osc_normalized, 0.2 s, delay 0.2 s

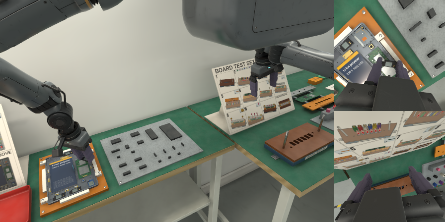R 238 -351 175, 1 -20 -98, -4 -98 20, 94. L 356 406 48, 13 -16 -98, -75 -66 1, 36. Base. Camera -362 405 587, 78 -38 -49, -46 -89 -6

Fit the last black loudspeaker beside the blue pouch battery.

[0.000, 0.000, 0.000, 0.000, 0.000, 0.000, -1.00, 0.182, 0.184, -0.010, 0.040, 0.092, 0.403, 0.34, 0.000, 0.000, 0.000]
